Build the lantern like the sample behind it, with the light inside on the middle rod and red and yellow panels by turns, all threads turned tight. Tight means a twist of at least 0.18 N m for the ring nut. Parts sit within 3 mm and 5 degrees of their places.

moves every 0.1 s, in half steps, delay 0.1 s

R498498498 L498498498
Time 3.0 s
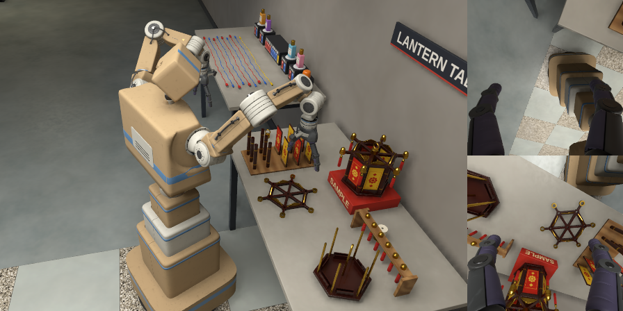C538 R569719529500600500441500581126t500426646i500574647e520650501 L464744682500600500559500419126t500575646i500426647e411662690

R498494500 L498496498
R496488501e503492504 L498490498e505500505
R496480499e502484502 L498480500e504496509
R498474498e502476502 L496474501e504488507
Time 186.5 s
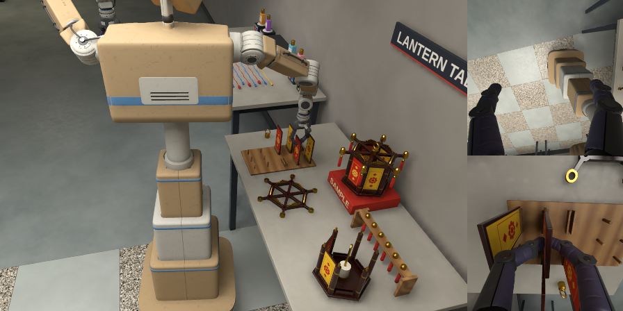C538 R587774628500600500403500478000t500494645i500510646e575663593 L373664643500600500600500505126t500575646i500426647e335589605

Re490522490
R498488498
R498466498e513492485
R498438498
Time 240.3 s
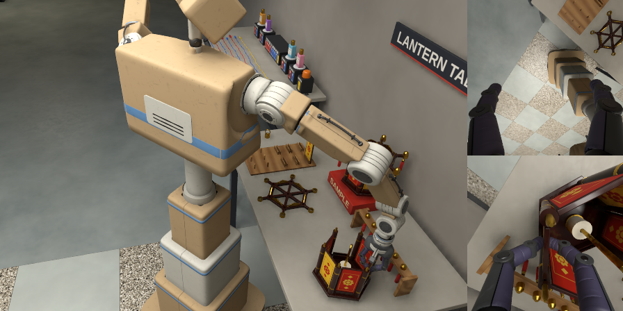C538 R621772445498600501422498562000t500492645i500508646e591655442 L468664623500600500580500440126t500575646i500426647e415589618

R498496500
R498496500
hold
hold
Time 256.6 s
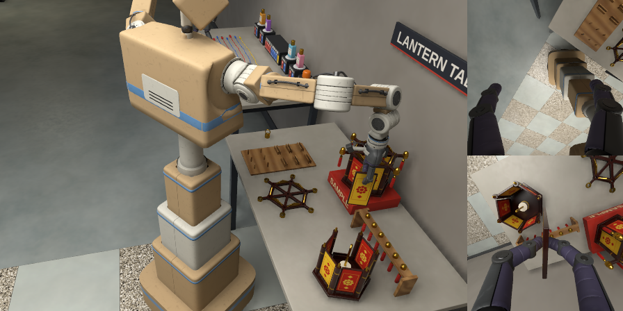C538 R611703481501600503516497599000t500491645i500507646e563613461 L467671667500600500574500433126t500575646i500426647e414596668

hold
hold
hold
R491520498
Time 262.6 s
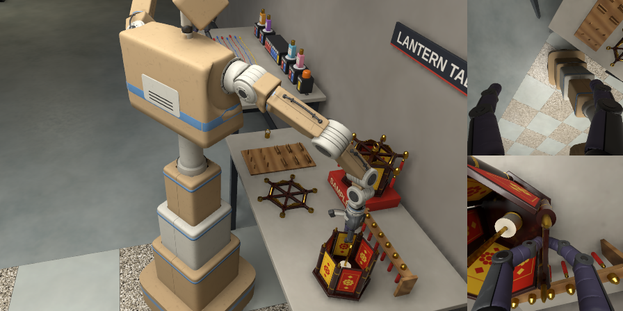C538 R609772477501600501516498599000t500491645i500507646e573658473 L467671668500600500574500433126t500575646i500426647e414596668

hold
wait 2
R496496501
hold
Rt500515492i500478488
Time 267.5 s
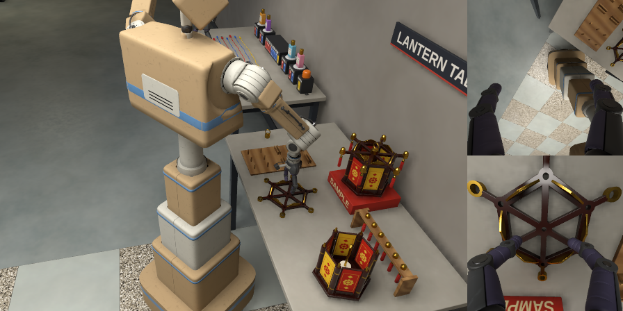C538 R569790568500600500478500597067t500458646i500542647e564688523 L467671668500600500574500433126t500575646i500426647e414596668

R497530495
R497540495
R497542496
R498536498
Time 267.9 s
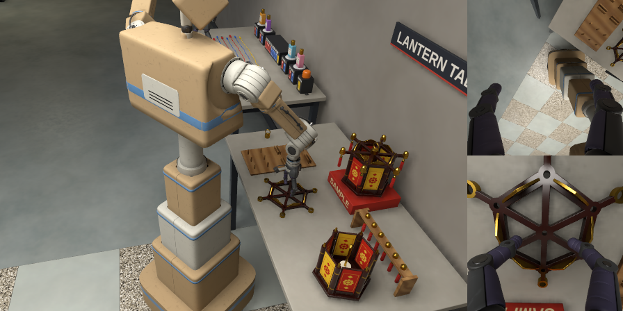C538 R569796568500600500478500597067t500458646i500542647e562690526 L467671668500600500574500433126t500575646i500426647e414596668

R498526498
R497514496
hold
hold
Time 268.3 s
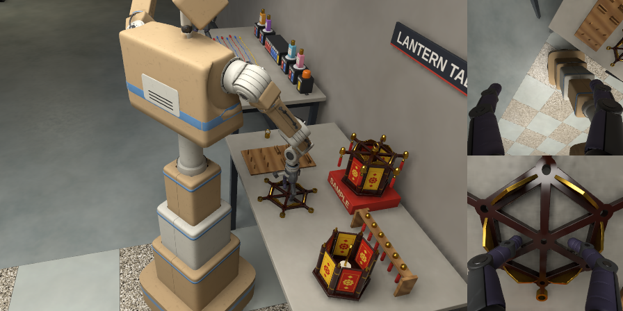C538 R569802568500600500478500597067t500458646i500542647e557692531 L467671668500600500574500433126t500575646i500426647e414596668

R500496498
hold
hold
R500498498
R500500498t500505500i500495500
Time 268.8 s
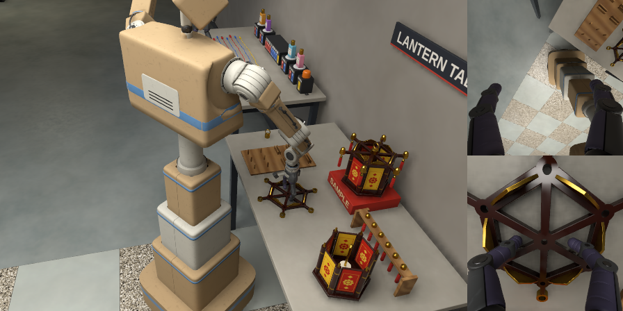C538 R569802568500600500478500597067t500458646i500542647e557692531 L467671668500600500574500433126t500575646i500426647e414596668

hold
Rt500505500i500495500
Rt500505500i500495500
Rt500505500i500495500
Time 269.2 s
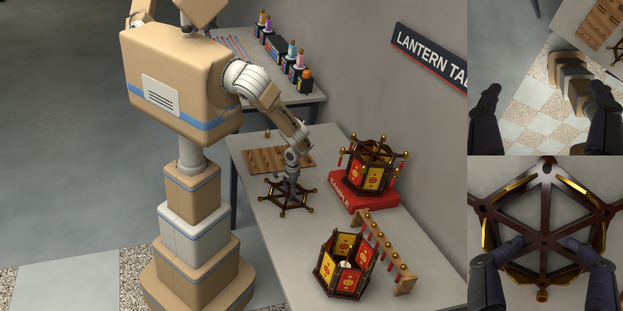C538 R569803568500600500478500597058t500462646i500538647e557692532 L467671668500600500574500433126t500575646i500426647e414596668

Rt500505500i500495500
Rt500505500i500495500
Rt500506500i500495500
Rt500506500i500495500
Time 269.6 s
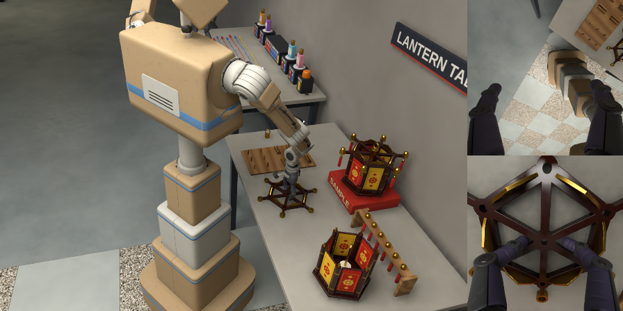C538 R569803568500600500478500597047t500468646i500532647e557692532 L467671668500600500574500433126t500575646i500426647e414596668

Rt500506500i500495500
Rt500500499i500495500
Rt500498500i500495500
Rt500501500i500499500
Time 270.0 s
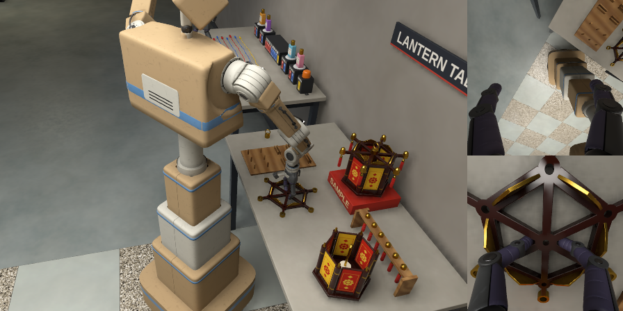C538 R569803568500600500478500597038t500473646i500527647e557692531 L467671668500600500574500433126t500575646i500426647e414596668

Rt500511498i500488497
R497496496t500520494i500477491
Rt500524491i500468486
R498492498
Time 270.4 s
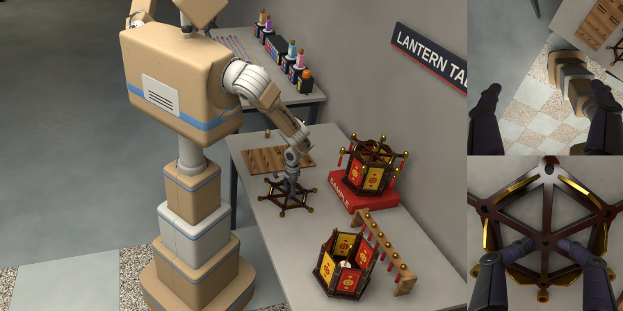C538 R569803568500600500478500597031t500477646i500524646e557692531 L467671668500600500574500433126t500575646i500426647e414596668

R498470498500502502500t500521492i500468487
R500444498i500470487
R501414496500504500500t500521492
R501392494500506500500
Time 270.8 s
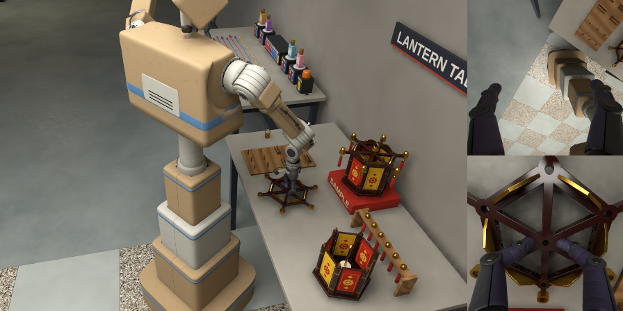C538 R569795568499600500479500598029t500477645i500523646e560690527 L467671668500600500574500433126t500575646i500426647e414596668

R504382491500508500500
R508382488500508500500
R511384483498508500500e545452480
R514384479498510500500e552434487
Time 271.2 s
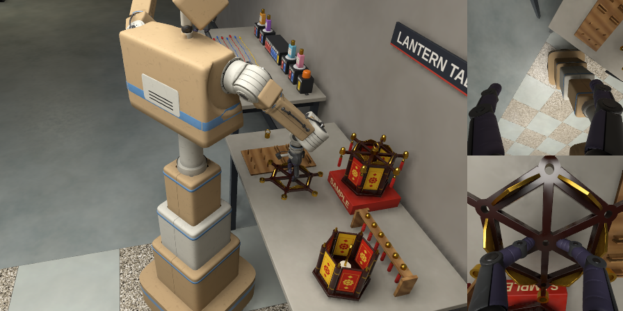C538 R570772566500600501484499599029t500477645i500523646e569684516 L467671668500600500574500433126t500575646i500426647e414596668

R518386470498510502500e554422485
R523388463498510502500e554410476
R528400449498510502500e546408464
R538408435498510502500e536406448
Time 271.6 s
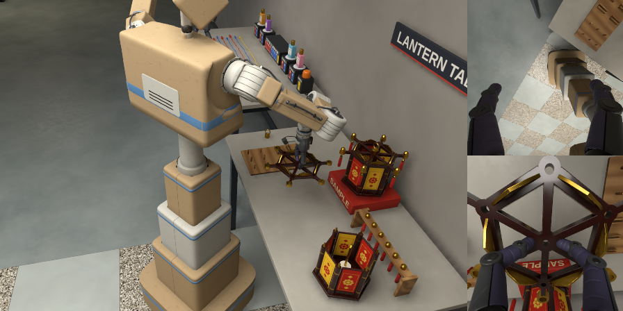C538 R575749560501600501491499600029t500477645i500523646e580669510 L467671668500600500574500433126t500575646i500426647e414596668

R545430423498508502500e521416434
R553448411498508502500e509422425
R558470404498508502500e495438419
R557490400498508502500e484462422
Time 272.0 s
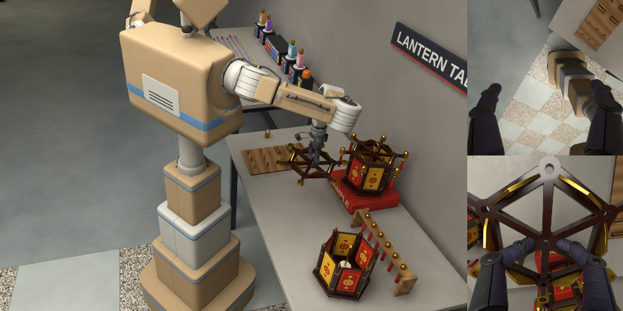C538 R585736543500600501497499600029t500477645i500523646e585651496 L467671668500600500574500433126t500575646i500426647e414596668

R556502396498506500500e476474423
R550506398500506500500e474478432
R545508395500506498500e473476438
R541510395500506498500
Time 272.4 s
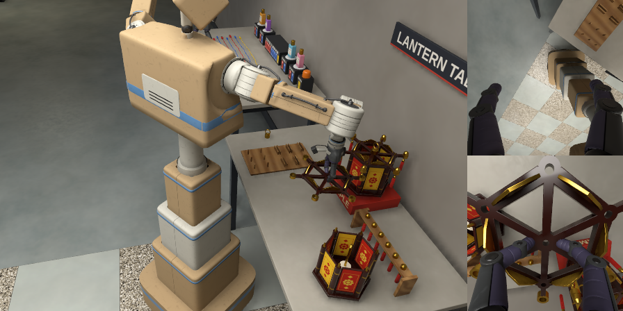C538 R597737522499600500502500600029t500477645i500523646e580644479 L467671668500600500574500433126t500575646i500426647e414596668

R539510394500506500500
R537514392500508500500
R534516391500508498500
R530518390498508498500
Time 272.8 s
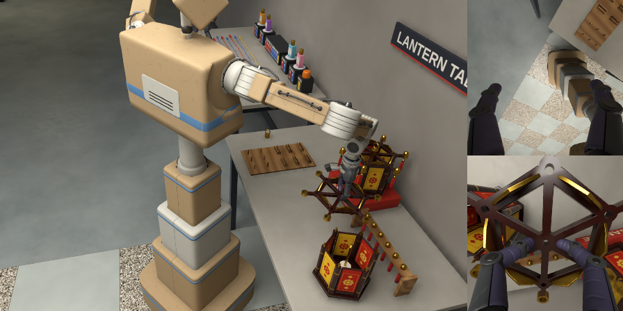C538 R605741500499600501507499600029t500477645i500523646e574639469 L467671668500600500574500433126t500575646i500426647e414596668

R528518390500508498500
R525520393500508498500
R523522393500508498500
R522522397500506500500
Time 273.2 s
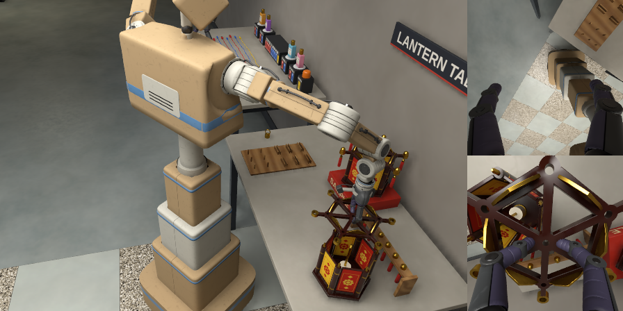C538 R611746476499600500512500599029t500477645i500523646e572638466 L467671668500600500574500433126t500575646i500426647e414596668

R515516417498506500500
R510510439498504498500
R504502469
hold
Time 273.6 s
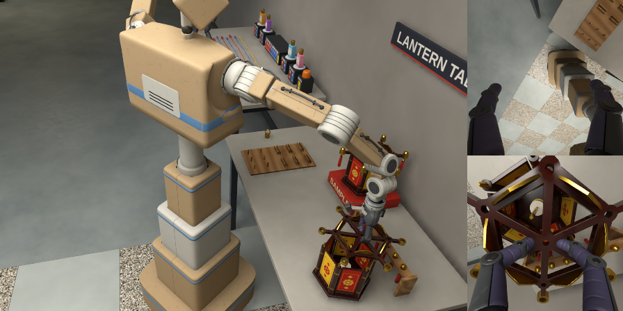C538 R615750460499600500515500599029t500477645i500523646e573642468 L467671668500600500574500433126t500575646i500426647e414596668

hold
hold
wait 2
R496498499
R496498501
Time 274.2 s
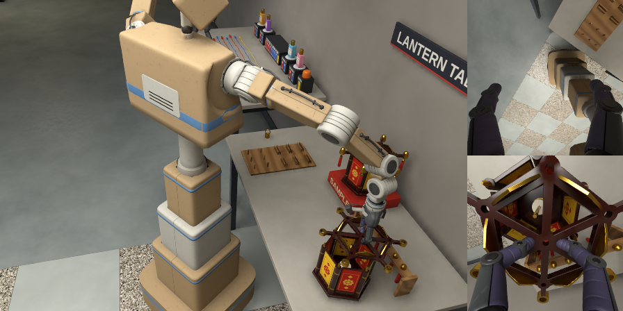C538 R615750460499600500516500599029t500477645i500523646e573642468 L467671668500600500574500433126t500575646i500426647e414596668

hold
R496496501
hold
hold
R476498491
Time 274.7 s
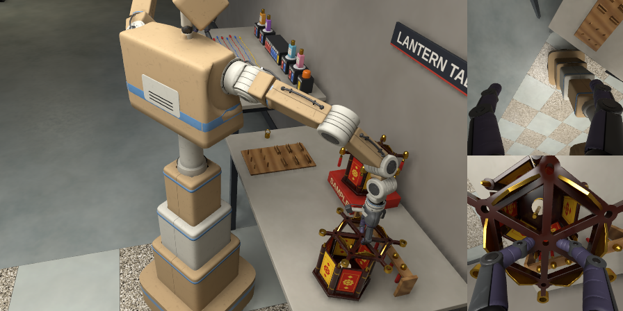C538 R615750460499600500516500599029t500477645i500523646e573642468 L467671668500600500574500433126t500575646i500426647e414596668

R456502483
R449506482
R460510486
R476506493
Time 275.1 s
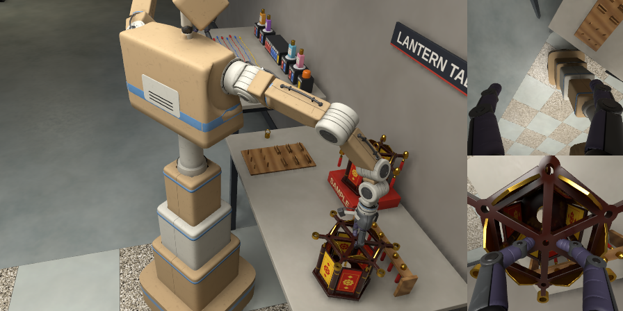C538 R607752458499600500515500599029t500477645i500523646e571639464 L467671668500600500574500433126t500575646i500426647e414596668

hold
hold
hold
hold
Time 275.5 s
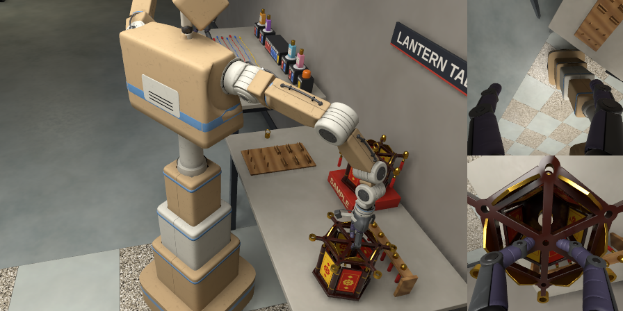C538 R606753457499600500516500599029t500477645i500523646e570638464 L467671668500600500574500433126t500575646i500426647e414596668

R496500499
R498506498
R498508500
R496508501
R496508501
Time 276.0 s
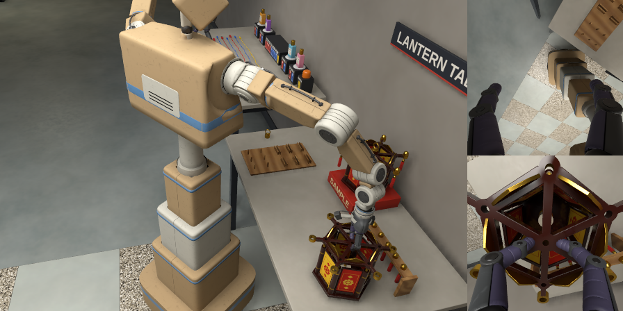C538 R606754457499600500516500599029t500477645i500523646e571639464 L467671668500600500574500433126t500575646i500426647e414596668

R498508500502498498500
R498508500
R496508499
R496508499
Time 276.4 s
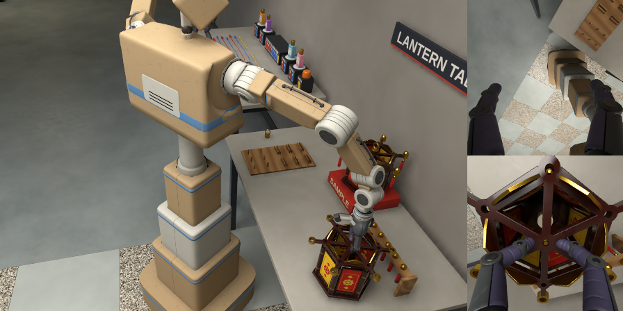C538 R606757457500600501515499599029t500477645i500523646e571641465 L467671668500600500574500433126t500575646i500426647e414596668

R496508501
R498508500
R498508500
R496508501
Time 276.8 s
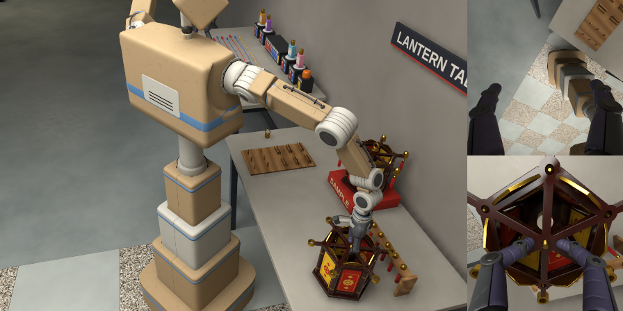C538 R606759457500600501515499599029t500478645i500523646e572643466 L467671668500600500574500433126t500575646i500426647e414596668

R496504501
R496496501
hold
R498496498
